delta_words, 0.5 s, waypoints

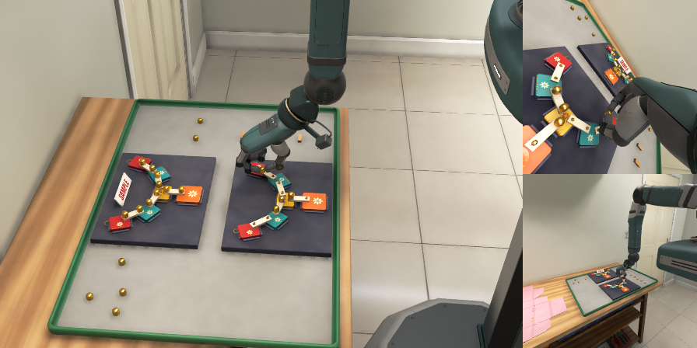R -7 891 1030, -1 99 11, -100 0 -7, 2, tips 17 34 106, 18 57 107, 7 44 68. Base. Camera 945, -1 66 75, 100 1 0

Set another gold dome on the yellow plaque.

R right 39 down 14 near 38 ccw 4 close 2t500501500i500498499m500500500 B501500500
